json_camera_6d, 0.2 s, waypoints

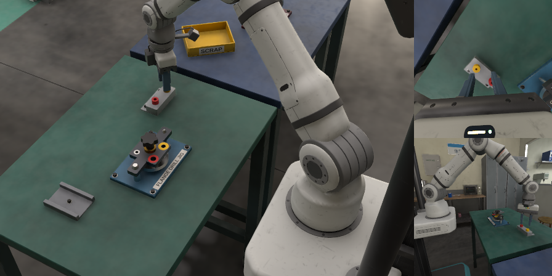R -118 -156 1578, 0 70 72, 32 68 -66, 35. Base. Camera 1099, 0 -69 -72
{"arm": {"position": [-0.118, -0.156, 1.578], "rotation": [0.946, -0.235, 0.225, 0.325, 0.676, -0.661], "gripper": 0.035}, "base": [0.000, 0.000, 0.000]}

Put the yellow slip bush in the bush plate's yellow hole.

{"arm": {"position": [-0.117, -0.166, 1.594], "rotation": [0.955, -0.217, 0.204, 0.298, 0.689, -0.661], "gripper": 0.035}, "base": [0.000, 0.000, 0.000]}
